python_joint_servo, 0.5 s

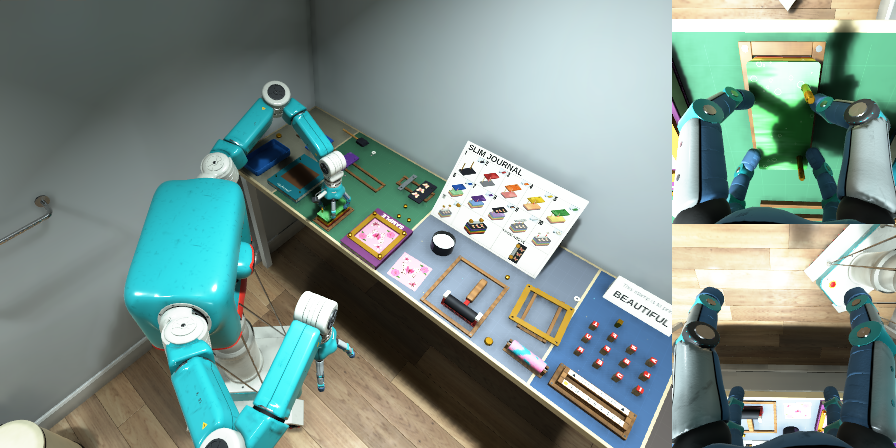R joints 90 84 -56 123 115 -101 -27, 352 -300 248, 1 -1 -100, 0 100 -1, 126, tips 0 -73 123, 72 0 123, 0 72 123, -72 0 123. L joints 97 81 -106 118 -84 64 -128, 403 341 49, 0 0 -100, -100 1 0, 69, tips 0 39 123, 43 0 123, 0 -43 123, -41 0 123. Torso joints 368. Base. Camera 379 -676 1194, 2 63 -77, 100 -4 -1
right.servo_j([1.571, 1.472, -0.975, 2.150, 2.012, -1.769, -0.464])
right.gripper.move(0.126)
right.move_thumb(0.000, -0.073, 0.123)
right.move_index(0.072, 0.000, 0.123)
right.move_middle(0.000, 0.072, 0.123)
right.move_ring(-0.072, 0.000, 0.123)
left.servo_j([1.691, 1.412, -1.856, 2.063, -1.465, 1.121, -2.239])
left.gripper.move(0.069)
left.move_thumb(0.000, 0.039, 0.123)
left.move_index(0.043, 0.000, 0.123)
left.move_middle(0.000, -0.043, 0.123)
left.move_ring(-0.041, 0.000, 0.123)
torso.move(0.368)
base.move(0.000, 0.000, 0.000)

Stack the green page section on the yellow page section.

left.servo_j([1.674, 1.404, -1.860, 2.061, -1.484, 1.104, -2.230])
left.gripper.move(0.054)
left.move_thumb(0.000, 0.039, 0.122)
left.move_index(0.034, 0.000, 0.121)
left.move_middle(0.000, -0.034, 0.121)
left.move_ring(-0.034, 0.000, 0.121)
